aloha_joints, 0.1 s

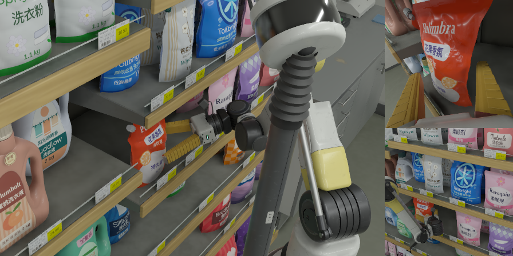R joints -10 46 159 -107 -87 -89, 483 329 92, -11 95 -29, 99 11 0, 111. Torso joints 372. Camera -770 560 1054, 79 -21 -57, -19 -98 9
[-0.168, 0.795, 2.784, -1.869, -1.521, -1.553, 1.00, 0.372]

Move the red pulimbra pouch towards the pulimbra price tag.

[-0.095, 0.746, 2.738, -1.932, -1.581, -1.575, 1.00, 0.372]
